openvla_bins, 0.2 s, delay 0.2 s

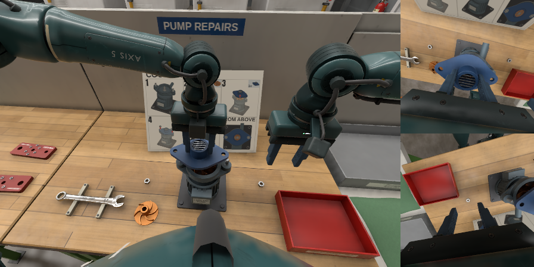R 189 59 394, 0 71 70, -100 -6 6, 48. L -3 35 434, -1 72 70, 100 7 -6, 45. Base. Head 3 45. Camera 531, 0 -71 -70

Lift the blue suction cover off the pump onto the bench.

94 124 135 127 129 127 110 91 120 137 128 128 128 83 128 128 128 128 128
